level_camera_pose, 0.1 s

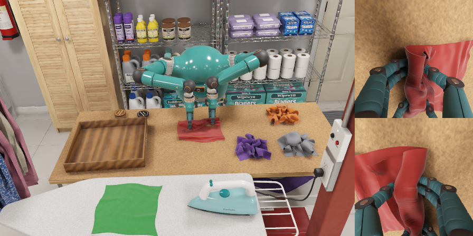R 15 1081 1465, -1 100 -5, 5 5 100, 44, tips 0 -46 145, 12 17 147, -12 13 147. L 146 1073 1461, 0 99 -14, -4 -14 -99, 25, tips 0 25 144, 12 -18 146, -12 -16 147. Base. Camera 1102, -3 58 81, 100 5 0
R504770616499600495505505600044t500500500i500500500m500500500 L536768615500599486496486401025t500500500i500500500m500500500 B500500500

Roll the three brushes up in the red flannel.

R504770616499600495505505600029t500502500i500494499m500498499 L536769615500599486496486401010t500488497i500511496m500509496
